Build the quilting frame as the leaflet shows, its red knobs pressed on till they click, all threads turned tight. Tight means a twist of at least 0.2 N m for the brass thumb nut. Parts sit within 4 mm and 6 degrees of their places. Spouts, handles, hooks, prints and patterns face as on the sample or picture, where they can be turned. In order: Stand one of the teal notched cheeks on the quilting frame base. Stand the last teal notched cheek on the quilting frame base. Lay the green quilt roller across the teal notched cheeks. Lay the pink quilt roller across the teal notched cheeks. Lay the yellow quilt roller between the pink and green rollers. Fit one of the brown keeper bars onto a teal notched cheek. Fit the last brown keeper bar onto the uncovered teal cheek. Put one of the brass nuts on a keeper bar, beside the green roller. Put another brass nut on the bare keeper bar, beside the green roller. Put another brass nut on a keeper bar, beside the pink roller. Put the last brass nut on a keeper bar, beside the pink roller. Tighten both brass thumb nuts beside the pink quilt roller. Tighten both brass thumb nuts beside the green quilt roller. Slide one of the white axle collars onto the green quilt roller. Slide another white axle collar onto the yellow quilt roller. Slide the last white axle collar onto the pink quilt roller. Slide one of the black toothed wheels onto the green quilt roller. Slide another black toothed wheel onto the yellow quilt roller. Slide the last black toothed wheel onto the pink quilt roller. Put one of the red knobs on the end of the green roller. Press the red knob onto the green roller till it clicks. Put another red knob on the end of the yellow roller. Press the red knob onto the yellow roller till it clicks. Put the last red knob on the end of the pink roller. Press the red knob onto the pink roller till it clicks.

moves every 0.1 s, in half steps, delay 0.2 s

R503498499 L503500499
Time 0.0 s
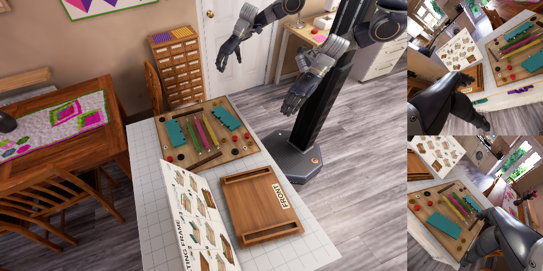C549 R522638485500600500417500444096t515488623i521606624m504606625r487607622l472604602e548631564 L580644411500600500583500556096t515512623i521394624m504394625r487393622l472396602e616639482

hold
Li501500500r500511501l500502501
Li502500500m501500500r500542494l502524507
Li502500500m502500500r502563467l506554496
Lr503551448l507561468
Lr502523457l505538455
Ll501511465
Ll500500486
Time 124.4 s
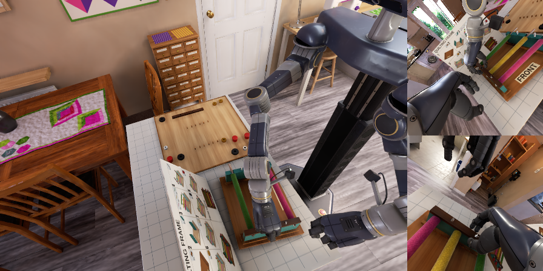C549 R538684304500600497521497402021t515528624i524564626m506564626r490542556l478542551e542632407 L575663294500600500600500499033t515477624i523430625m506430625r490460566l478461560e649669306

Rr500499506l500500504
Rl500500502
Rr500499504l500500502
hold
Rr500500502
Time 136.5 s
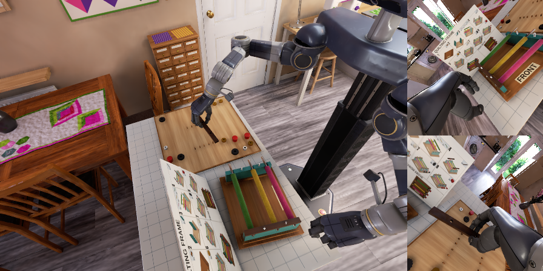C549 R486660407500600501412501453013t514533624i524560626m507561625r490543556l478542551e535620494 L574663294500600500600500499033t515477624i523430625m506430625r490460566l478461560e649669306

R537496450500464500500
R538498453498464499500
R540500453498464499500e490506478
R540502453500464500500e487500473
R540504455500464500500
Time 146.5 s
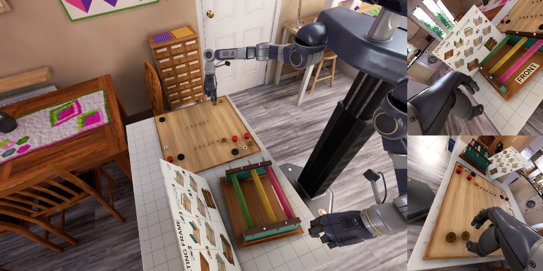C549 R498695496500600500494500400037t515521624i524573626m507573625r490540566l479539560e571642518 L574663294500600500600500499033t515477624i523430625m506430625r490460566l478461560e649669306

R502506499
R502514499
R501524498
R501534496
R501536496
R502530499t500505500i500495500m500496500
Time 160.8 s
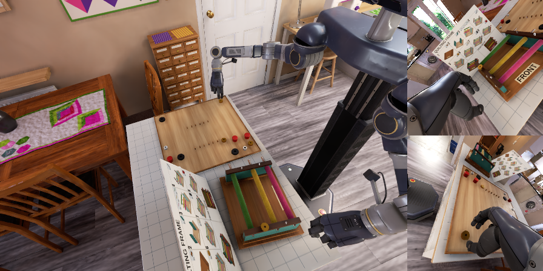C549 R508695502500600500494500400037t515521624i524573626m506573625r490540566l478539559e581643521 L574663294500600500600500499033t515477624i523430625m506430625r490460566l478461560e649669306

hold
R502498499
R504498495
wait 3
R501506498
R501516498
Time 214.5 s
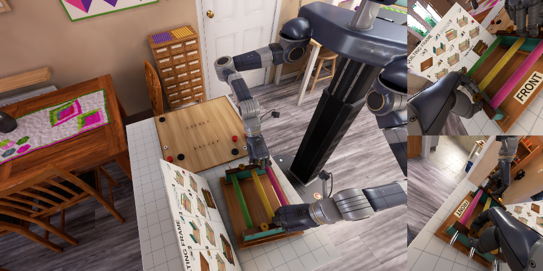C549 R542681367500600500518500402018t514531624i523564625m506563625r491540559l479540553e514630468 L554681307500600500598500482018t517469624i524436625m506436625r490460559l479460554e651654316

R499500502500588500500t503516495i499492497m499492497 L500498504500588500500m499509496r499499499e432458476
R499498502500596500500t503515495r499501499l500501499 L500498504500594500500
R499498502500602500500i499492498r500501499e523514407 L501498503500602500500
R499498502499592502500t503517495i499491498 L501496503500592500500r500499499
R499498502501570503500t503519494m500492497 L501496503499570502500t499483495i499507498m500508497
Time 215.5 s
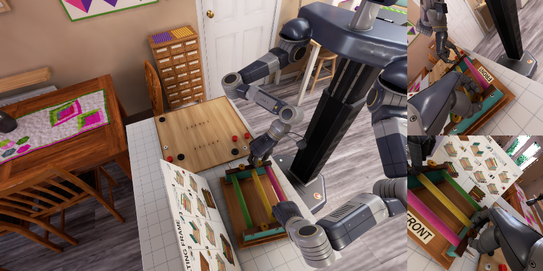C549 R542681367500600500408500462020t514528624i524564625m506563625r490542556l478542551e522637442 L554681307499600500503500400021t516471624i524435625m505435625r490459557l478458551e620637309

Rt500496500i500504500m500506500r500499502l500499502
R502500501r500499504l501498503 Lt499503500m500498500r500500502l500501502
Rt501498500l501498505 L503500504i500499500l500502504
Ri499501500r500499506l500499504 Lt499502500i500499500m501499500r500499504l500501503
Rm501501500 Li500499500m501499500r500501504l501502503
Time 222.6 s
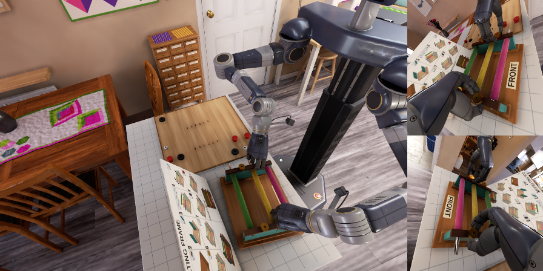C549 R542681368500600501492501400032t515523624i524570625m506570625r490540566l479539560e513623466 L554681307500600500590500457031t515476624i524430625m506430625r490460566l478461560e650649313

R499498502498428499500 L500498504502430501500e510534520
R502498501498426499500 L501498503500428500500
R501498503500418500500 L501498503498418499500e485530517
R503500504500408500500 L502498501498406499500
R504500502498400499500 L501500503500400500500
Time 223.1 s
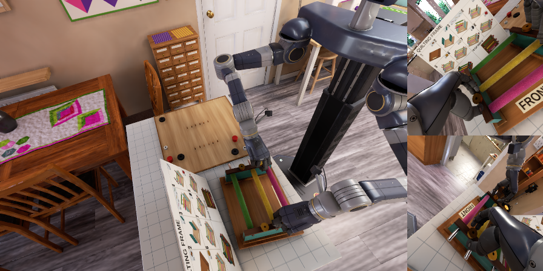C549 R542681367500600500550500414032t515523624i524570625m506570625r490540566l479539560e514628464 L554681308500600500598500517031t515476624i524430625m506430625r490460566l478461560e653656317

R502500501498396499500t500502500m500499500 L501500503500398500500t500499500m500501500e427510500
R501498503500412500500t500505500i500497500m500495500 L500498500500410500500t500496500i500503500m500505500
R501498503499434502500 L500498500498432499500
R501498503499460502500t499505500i500497500m500495500 L503498504499460497500t500497500i500503500m500505500
R500498504t499504500i500497500m500496500 Lt500502500i500503500m500504500
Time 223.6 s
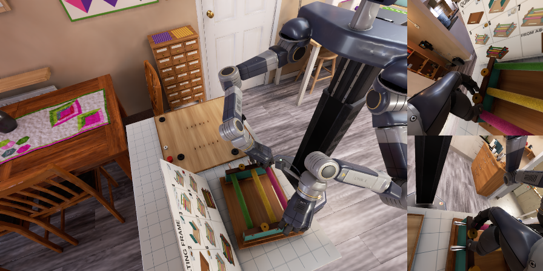C549 R542681367501600500599499490027t516526624i524569625m506567625r490540566l479539560e520630440 L554681307499600500543500590027t515474624i524432625m506433625r490460566l478461560e636661319

R502498505500512500500t500499500i500497501 L503498504500512500500i500503500
R502500505500536500500i500497501m500500499e485504535 L500498504500538500500i500503501m500500499e532494493
R500500504501564503500t500503499i500501500m500499499 L500500504501566498500t501495499i499500500m500502499
R498498504501588503500t501512497i499497498m500495498r500500498l500500499e476512586 L503500504501588498500t501487497i499503499m500506498r500500497l501500498
R498498504498600499500t502520495i499494498m500490497r500500497l500500497 L503498504500602500500t502480494i499507497m499510496l501500497
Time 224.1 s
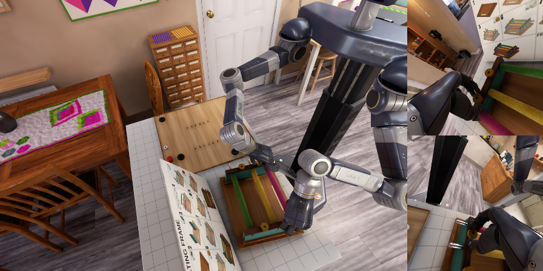C549 R542681367501600500599499490023t515527625i524565626m506564625r490540566l479539560e520630442 L554681307500600500544500590024t515475624i524436625m506436625r490460566l478461560e638660319

R501498503498604499500t502521493i499491497m499487495l501500497e482496587 L500498504499606502500t501482495i499509497r500500497e555476491
R501498503498596499500r500500497 L501498503501596503500t501483495i499510497m499510496r500500497l501500497
R501498503498582499500r500500497l501501498 L501496503501582503500m500509497r500500497
R501498503500574500500l500500498 L499498502502576501500r500500497l500500498
R501498503500574500500t502516495m500489496r500500497l500500498 L499498502500576500500t500483495r500500497l500500498
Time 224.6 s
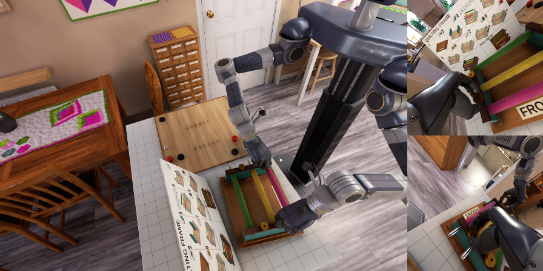C549 R542681367500600500548500413018t515532624i524564625m506565625r490540562l479539557e514628466 L554681308501600500599499514018t516470623i523436625m505439624r490460562l479461556e653655316

R501498503500574500500t501512497i499494499m500491497l500500498 L501498503499576502500
R501498503500576500500t501515495i498493498m500490496r500501497l500501498 L501498503500576500500r500499497l500499498
R499498502500582500500t502517495i498492498m500489496l500501498 L501498503500582500500e444466477
R499498502498588499500t502520493m500488495l500501498 L503498504500588500500
R499498502500594500500r499501498 L503498504500596500500r499499499l500499499
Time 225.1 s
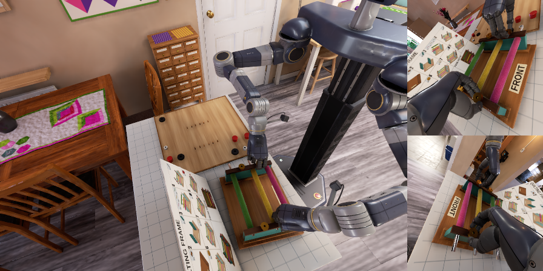C549 R542681368500600501488501401018t515531624i524564625m506564625r491540559l479540553e513624466 L554681307500600500588500452018t516470623i523436625m506439625r491460559l479460553e646650313

R499498502500600500500m500489495l500501499 L501496503500600500500
R499498502499586502500t501519493r499501499 L501496503500586500500e416454495
R499498502499564502500t501517495i499493498m500491497 L503496504500564500500t501485496i499508498m500508497r500499499l500499499
R498498504500538500500t500507498i500497499m500496499e513500464 L503496504500536500500t500494498i500503499m500503498l500500499
R498498504t501500500i500501500m500501500 L502496505500514500500t500501500i500499500m500499500r500501500l500501500
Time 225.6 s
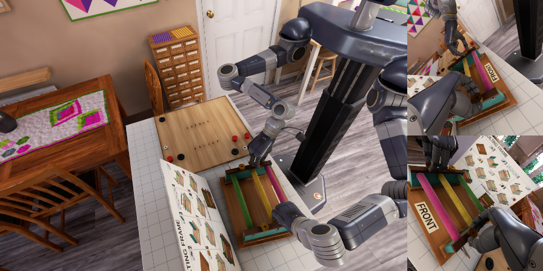C549 R542681367500600500418500443018t515531624i524564625m506563625r490541556l478542551e518630447 L554681307500600500521500402018t515470624i523436625m506439625r490458557l478459552e625639309

R498498504502504501500t501499500i500503500m500502500 Lt500502500i500498500m500498500r500501501l500501501
Rt501498500i500504500m500503500 Lt500502500i500497500m500497500
Rt500497500i500504500m500504500 L501498503t500503500i500496500m500496500
Rt500496500i500504501m500505500r500499504l500499501
Rl501497503 Lm500496500r500500501l501500501
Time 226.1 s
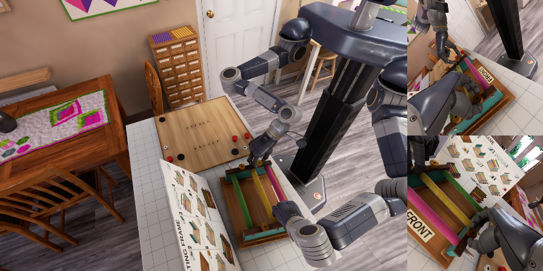C549 R542681367500600500409500458025t515527625i524567625m506566625r490542556l478542551e520630442 L554681308500600501504501400024t515474624i524434625m506436625r490459557l478459552e621637309

Ri500501500r501498504l501498505 Li500499500m500496500r500500502l501501504
Rr500500505 Li500499500r500499504
Rr500500504l500500502 Lt500501500r500500504l500501502
Rr500501503l500500502 Ll500500502
Rr500500502 Lr500500502
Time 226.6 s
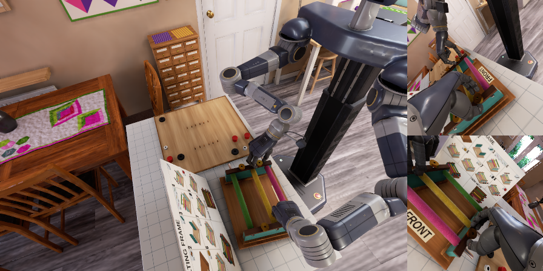C549 R542681367500600500409500458031t515524624i524570625m506570625r490540562l479539556e520630442 L554681308500600500504500400030t515476624i524431625m506430625r490459560l478460555e621637309

Rr500500502l500500502 Lr500500502
Rl500500502 Lr500500502l500500502
R501498503500498500500 L501498503500498500500i500499500r500500502
R501498503500482500500 L501498503500482500500r500500502
R501498503500460500500 L501498503500460500500l501500501
R501500503498434499500e477490566 L503500504498434499500r500501501e563528499
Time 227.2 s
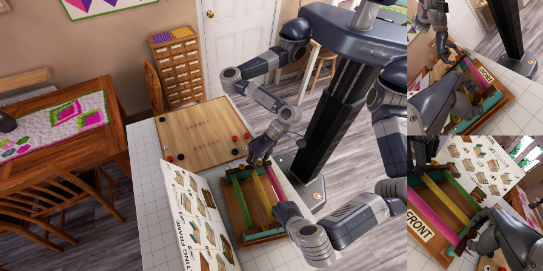C549 R542681367500600500410500457032t515524624i524570625m506570625r490540566l478539559e520630442 L554681308500600501505501400032t514476624i524430625m506430625r490459564l478460558e621637309

R501500503498412499500 L503498504497410501500r500501501
R502498505500404500500e480482586 L503498504499402502500l500501501e590542511
R502498505500406500500e484464570 L501498503502406501500
R501498503498414499500 L501498503502414501500
R499498502498422499500e495478533 L501498503500422500500
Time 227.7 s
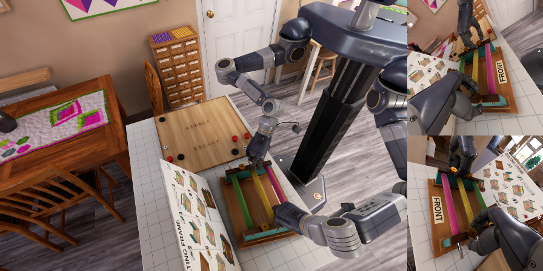C549 R542681368500600501462501407032t515524624i524570625m506570625r490540566l478539559e514624462 L554681307500600500572500430032t514476624i524429625m506430625r490460566l479461560e643647311

R497498501498428499500 L501498503500426500500
R497498501498430499500 L500498504500426500500
R501498503498428499500 L500498504500426500500
R502498501498424499500 L501500503500426500500
R502500501500416500500 L501500503500418500500
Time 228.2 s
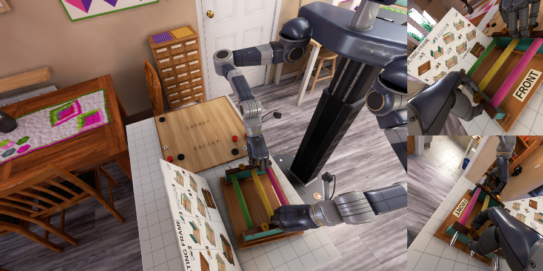C549 R542681367500600500532501405032t515524624i524570625m506570625r490540566l478539559e514625466 L554681308500600500600500497032t514476624i524429625m506430625r490460566l478461560e653653316

R503500504500408500500 L501500503500406500500e470514503
R503498504500402500500 L499498502500400500500
R501498503500398500500t500502500i500499500m500498500 L500498500498398499500m500501500
R502498501500412500500t500505500i500496500m500495500 L502498501498410499500t501496500i500504500m500504500e423504498
R502498501500434500500t500505500m500495500 L502498501498432499500
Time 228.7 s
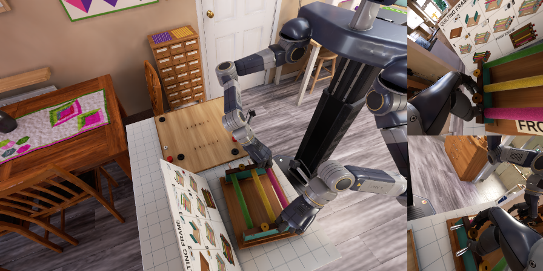C549 R542681367500600500592500461032t515524624i524570625m506570625r490540566l478539559e518631448 L554681308500600501569500572032t514476624i524429625m506430625r490460566l478461560e644658317

R501498503499460502500t500505500i500495500m500495500 L501496503498460499500i500504500m500504500
Rt499500500i500495500m500496500 L502498505500484500500t500500501i500504500m500504500
R500500504499514502500t500504499i499499500m500498499e493496514 L503498504501512498500t500503500i500504500m500504500
R501500503500538500500t501512496i499497498m500495497r500500498l501500498 L501498503501538498500t499500500i500499500m501500500
R500500504500566500500t502521493i498494497m500492496r500500497 L501500503500566500500t501491498i499502499m500503498r500500498l501499498e557494497
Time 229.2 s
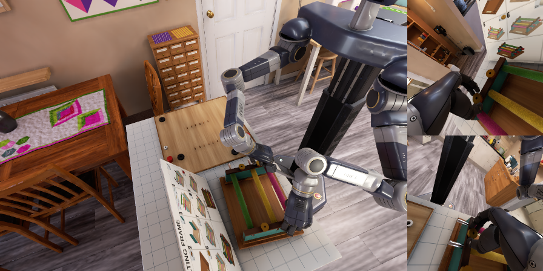C549 R542681367500600500600500501022t515527625i524564625m506564626r490540566l478539559e520629440 L554681308499600500533500594024t515473624i524435625m506435625r490460566l478461560e636658318

R500500504500590500500t502520493i499492497m500490496l501501497 L501500503500590500500t502482496i499506498m500506497r500500497l501500497
R500498504500600500500t502519494i499492498r500500497e479506590 L503498504500600500500t502480494i499508498m499509497r500500497l501500497
R501498503500602500500t502518494m499489496r500500497l501500498 L501498503500602500500i499508498r500500497l501500497
R501498503498596499500r500500497l500500498e487476563 L499498502501596503500t500482494i499510497m500510496r500500497
R499498502498584499500r500500497l500500498 L499498502501584503500i499511497m500510496r500500497l500500498
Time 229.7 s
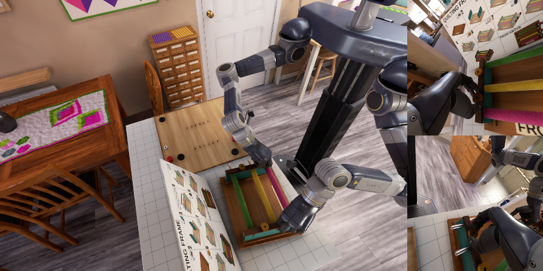C549 R542681367500600501581501441018t515531624i524564624m507565625r490540563l479540556e516631457 L554681308501600500583499556019t516470624i523436625m506436624r490460564l479461557e650656317

R499498502500576500500e494470522 L499498502499576502500t499482494r500500497l500500498
R499498502500574500500t501517495i499493498m500490496r500501497l500501498 L499498502500574500500
R499498502500574500500t500512497i499495499m500493497l500501498 L501498503500574500500i498509497m500508497r500499497l500499498
R499498502500576500500l500501498 L501496503500574500500t499483495i498508498m500507498l500499498
R499498502500582500500r500501498 L501498503500580500500t498488496i499506498m500505498
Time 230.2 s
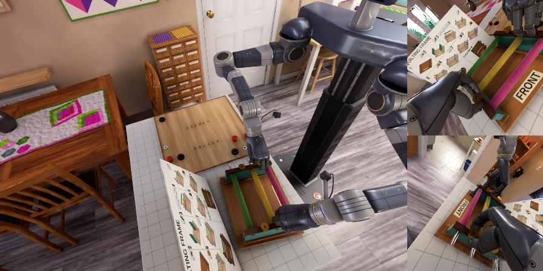C549 R542681368500600500508500400018t516531624i524564625m506564625r490541558l479541553e513623467 L554681307500600500596500473018t516470624i524437625m506438624r490460559l479461554e650650313

R497498501500588500500t501514496m499492497l500501499 L501498503500588500500r499499499l500499499e430464479
R497498501499596502500r499501499 L501498503500596500500l500499499
R497498501499602502500t501513496i499496499r499502499 L499498502500600500500t499486496m500506498r500499499
R496498503499592502500t501515495i499495498m500492497e529518414 L498496504500590500500r500499499l500499499e411454495
R498498504499572502500t501517495i499494498r500501500 L500496504500570500500t500485496i498507498m500507498
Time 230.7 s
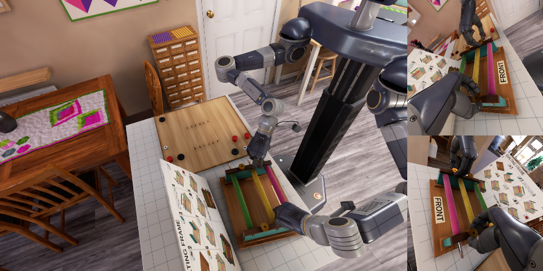C549 R542681367500600500440501420019t515530624i524563625m506564625r490542556l478542551e515626455 L554681307500600500554500416019t515471624i524437625m506437625r490459557l478459552e636643309

R498498504500544500500t501509498i500498500m500496499 L501496503500544500500t500493498i499503499m500503499
R498498504502518501500t501500500i500501500m500501500r500499500 Lt500501500i501500500m500500499r500501501l500501501
R498498504502504501500t500499500i500502500m500502500 Lt500502500i501499500m500498500
Rt500498500i500504500m500503500 Lt499503500i500497500m500497500
R500500504t500498499i500504500m500504500 Lt500503500i500496500m500496500
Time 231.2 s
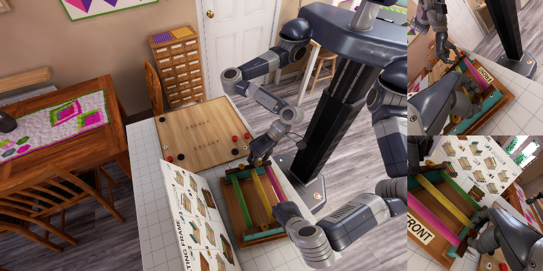C549 R542681367500600500407500464020t515528624i524563625m506564625r490543556l478542551e520630440 L554681307500600501502501400020t516471624i524436625m506436625r490458556l478458551e620635309

Rt500497499 Li500497500
Li500498500m500497500r500500502l501500501
Lt500501500i500498500r500500504
Ri500501500m500501500r500498503l500500502 Lt500501500m500498500r500501503l501501505
Ri500502500r500498506l501498505 Lr500501506l500501504
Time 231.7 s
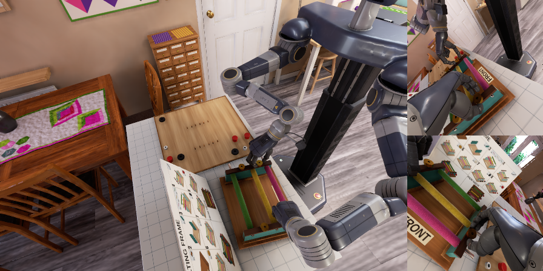C549 R542681367500600500407500464029t516524624i524568625m506568625r490542556l478542551e520630440 L554681307500600501503501400029t515475624i524432625m506431625r490459558l478459552e620635309

Rt499499501i500502501m500501501r500499505l501497505
Rr500500503l501498505 Lr500499503l500500502
Rm500501500r500500502l500500503 Lr500500502
R501498503500486500500r500500502l500500502 L500498504499486502500l500500502
R501498503500464500500r500500502l500500502e483486534 L500498504499466502500r500500501
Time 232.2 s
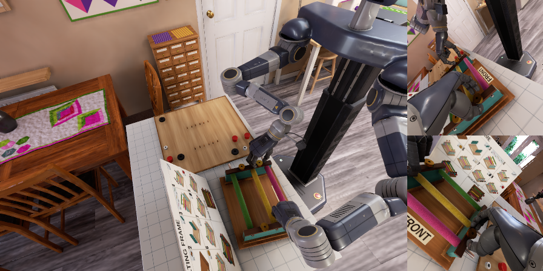C549 R542681367500600500407500464032t515523624i524570625m506570626r490540562l479539556e520630440 L554681307500600501503501400031t515476624i524430625m506430625r490460564l478460557e621635309

R501500503500438500500r500500502 L503498504498438499500
R501500503498414499500r500500502e472484584 L503500504498412499500l501501501e581536502
R500498504498402499500r500500502 L503498504500402500500
R500496504500404500500e481474580 L503498504502406501500e582536513
R501500503501410498500e488462556 L501498503501412503500
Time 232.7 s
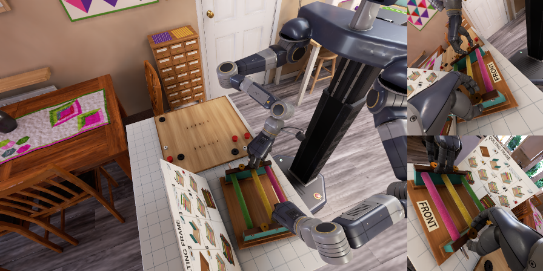C549 R542681367500600501439500421033t515523625i524570626m506570625r490540565l478539559e515626457 L554681307501600499554499416031t515476624i524430625m506430625r490460566l479461559e638643309

R500498500499420497500 L499498502499420502500
R499498502496428498500 L499498502500426500500
R499498502496430498500 L501500503500430500500
R499498502498430499500 L502498505500430500500e515532520
R502498501500430500500 L502498505500430500500
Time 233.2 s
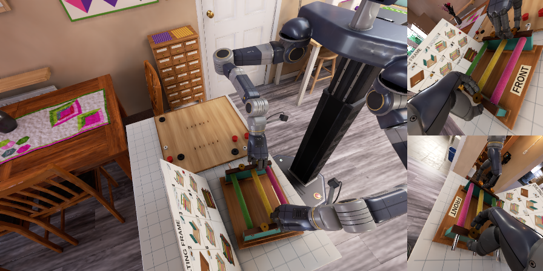C549 R542681368500600501506501400033t515523625i524570626m506570625r490540566l478539559e513620466 L554681307500600500596500471031t515476624i524430625m506430625r490460566l479461559e651649313

R502498501500424500500e513564469 L501498503500426500500
R501498503500412500500 L502500501500414500500e477524511
R501502503500402500500 L500500500500402500500
R501500503497396501500 L499498502500396500500
R501498503498402499500t500506500i500494500m500495500 L499498502500402500500t500496500i499504500m501504500e422506500
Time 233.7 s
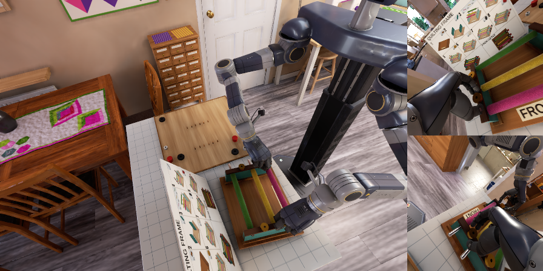C549 R542681367500600501570500428033t515523625i524570626m506570625r490540566l478539559e515632460 L554681308500600500591500541031t515476624i524430625m506430625r490460566l479461559e652656317

R501498503500422500500 L502498501498420499500
R501498503499446502500t500506500i500494500m500495500 L504498502498444499500m500504500
R501498503499472502500t500501500i500498500m500499500 L503498504501472498500t500497500i500504500m500504500
R501498503501498503500t501507498i499495499m500498499r500500499 L500498504501500498500t500497500m500504500
R500500504501526503500t501515495i499492497m500494497r500500497l500500497 L500498504498526499500i500503500
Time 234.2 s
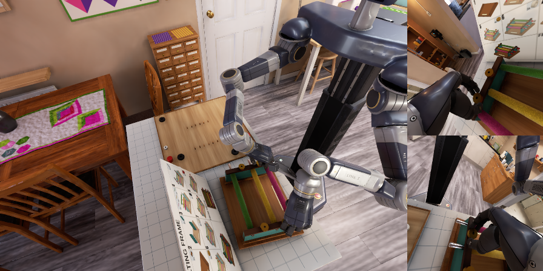C549 R542681367501600500600499499023t515528625i524565626m506566625r490540566l478539559e521630440 L554681307499600500535500594024t515473624i523434625m507434625r490460566l479461559e636660319

R500500504500552500500t502518494i499490496m500493497l501500497e480508550 L501500503498552499500t500496499i500501500m500502499e546494493
R500498504500578500500i499490497m500493498r500500497 L501500503501580498500t501487496i499504498m500505497r500500497l500500498
R501498503500596500500t503513497i498491498m500494499r500500497l501501498 L501500503501596498500t501480493i499508497m499508496
R501498503498602499500t504514496i498490497m500493498l501501498e483506590 L501498503502602501500t501481494m499509497r500500497l501500497e563480495
R501498503497598501500t504517495i498489497m499492497r500500497l500500498 L501498503501600503500i499509498r500500497
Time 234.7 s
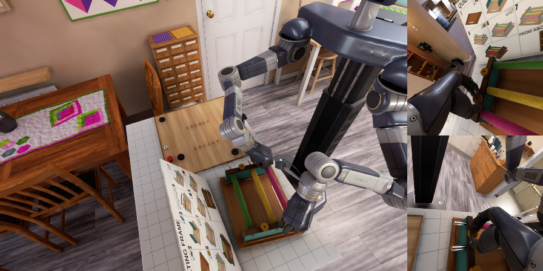C549 R542681367500600501591501458018t514531624i524564625m506564625r490540562l479539557e517633454 L554681308501600500571499570019t516470624i523436625m506436625r490460564l479461558e647658318

R499498502500590500500t504520493i498488496l500500498 L499498502501590503500m500510497l501499497
R499498502500582500500r500501497l500500498 L499498502501582503500t500482494r500500497
R501498503498578499500t503517495i498489497m500494498l500501498 L499498502499578502500r500500497l500500498
R501498503500576500500t503514496i498490497m500495498r500501498l500501498 L501498503500576500500l500500498
R501500503500576500500t503516495i498489497m500494498r500501498 L501498503500576500500r499499497l500500498
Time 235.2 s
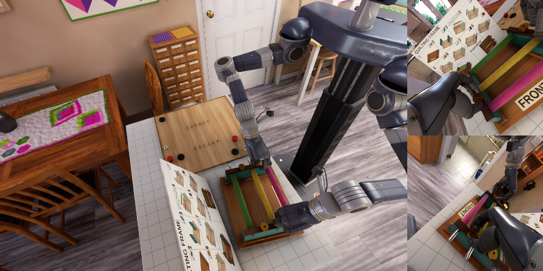C549 R542681367500600501534501406018t514531624i524564625m506563624r490540559l479540553e514629466 L554681308500600500600500499018t516470624i524437625m506437625r491460561l479460555e653653316

R501500503500580500500t504518494l500501499 L501498503500580500500e449468477
R499498502500586500500t504515495i499490497m500495498r499501499l500501499 L501498503500586500500
R499498502500592500500t504517494i498489496m500494497r499501499 L499498502500594500500t499481494m500509496r500499499l500499499
R499498502500600500500t503517495 L498498504500600500500
R499498502499596502500t503518494i498488496r500501500e527518408 L500498504500596500500e408452493
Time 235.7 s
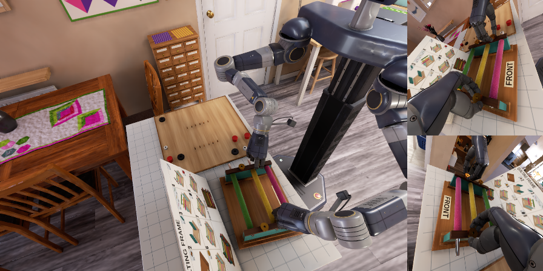C549 R542681367500600501461501408018t515531624i524564626m506563625r490542556l478542551e515628462 L554681307500600500573500431018t516470624i524437625m506437625r490459557l479460552e642646310

R499498502499578502500t503520494m500494498 L500496504500576500500r500498499l500499499
R499498502500552500500t502512497i499493498m500496499 L500496504498552499500t500488497i499505499m500505498r500499500l500499500
R498498504500526500500t501502500i499499500m500499500 L500496504497526501500t500498500i500501500m500501500r500501500l500500501
Rt501499500i499502500m500501500r500499500 Lt500501500i500499500m500499500l500501501
Rt501498500i500503500m500503500 Lt500502500i500498500m500498500r500501500
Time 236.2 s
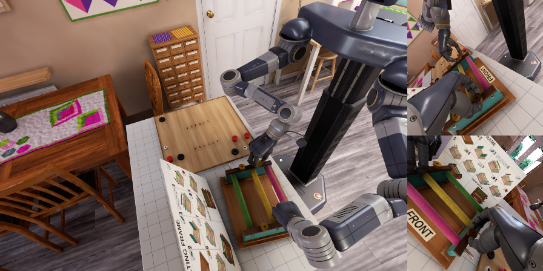C549 R542681367500600500409500459018t514530624i524563625m506562624r490543556l478542551e521634442 L554681307500600501505501400018t516470624i524437625m506436625r490457556l478459551e621636309

Rt500497500i500504500m500504500 Lt500503499i500497499m500497499
Rt500496500i500505500m500505500r500500501l500499501 Lt499504500i500495500m500495500r500500501l501500501
Rr500499504 Lt499504500r500501502l500500503
Rm500503501r500499503l500499504 Li500497500r500501506l501501503
Rr500499506l501497504 Lt499501500r500501504l500501502
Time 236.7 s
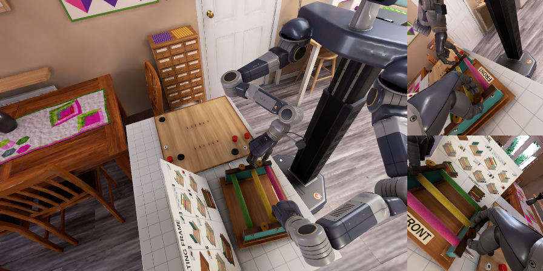C549 R542681367500600500407500462027t515525625i524568625m506567624r490542556l478542551e521634442 L554681308500600500502500400027t516474624i524433625m506433625r490459557l478460552e620636309

Rm500502501r500499505l501498506 Li500499500r500500503l501502503
Lr500500502
Rr500500502 Lr500500502l501501503
Rr500500502l500500502 Lr500500502
Lr500500502
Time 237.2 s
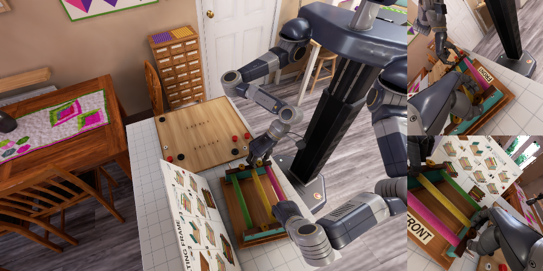C549 R542681367500600500407500462032t515523624i523570625m506570626r490540564l478539558e521634442 L554681308500600500502500400032t515477624i524430625m506430625r490460563l479462557e621636309

Ll500499501
R501498503500492500500 L501500503500492500500r500500502
R501498503500472500500e488490525 L501500503500470500500l500499501
R501498503500446500500 L503498504500446500500
R501500503500420500500e472484575 L503498504500420500500e576532499
R502500505500406500500 L503498504500404500500
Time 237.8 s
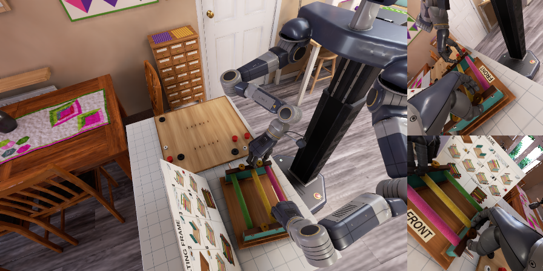C549 R542681367500600500414500449032t515523624i523570625m506570626r490540566l478539560e519632447 L554681307500600500518500402032t515477624i524430625m506430625r490460566l479461559e627639309

R502498505500404500500e479476583 L503498504500404500500
R501498503498408499500e485460562 L501498503499408502500
R499498502498416499500 L498498504499416502500
R499498502498424499500 L501498503502424501500
R499498502498428499500 L501498503502428501500e535516515
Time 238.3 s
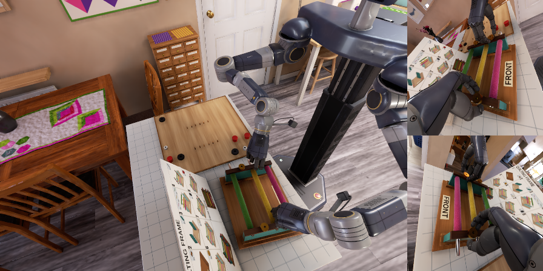C549 R542681367500600501474501403032t515523624i523570625m506570626r490540566l478539560e514626463 L554681307500600499582499442032t515477624i524430625m506430625r490460566l479461559e645647311

R497498501498426499500 L500498504500426500500e519528520
R499498502498424499500 L500498504500426500500e504538524
R503500504500420500500 L501500503500422500500
R504500502500412500500 L502500501500410500500
R504500502500402500500 L502498501500402500500
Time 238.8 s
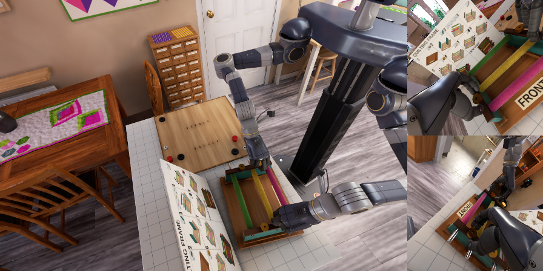C549 R541681367500600500550500413032t515523624i523570625m506570626r490540566l478539560e514629464 L554681308500600500599500517032t515477624i524430625m506430625r490460566l479461559e653657318

R501498503500398500500e519496407 L502498501500398500500
R502498501500402500500t500506500i500495500m500495500 L499498502498402499500t500496500i500505500m500505500
R502498501500422500500 L499498502499420497500e426498497
R501498503500446500500i500495500m500494500 L501500503499444497500t500496500i500505500m500505500
R500498504499472502500t500501500i500499500m500499500 L504500502498472499500t500496500i500504500m500501500
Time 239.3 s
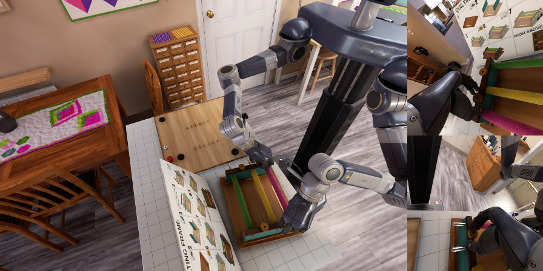C549 R542681367500600500597500477030t515524625i524569625m506569626r490540566l478539560e518630445 L554681308499600500555500583030t515476624i524431625m506431625r490460566l479461559e641661319

R500498504499498502500t501507498i500497499m500496498r500500499l501500499 L503500504500498500500m500499500
R500500504500526500500t501516495i499493498m500493497r500500497l501500497 L501498503501526498500t499500500i500501500m500501500
R500500504500550500500t502521493i499490497m500490496e480508550 L501500503501552498500t500493498i499504498m500505498r500499498l500500499e544494492
R500500504499576502500r500500497l501500497 L501500503500578500500t501485495i498508497m500509496r500500497l500500497
R501498503499596502500i499491497m500489496r500500497l501501497e476510591 L503498504500598500500t502480493i498509497m499510496
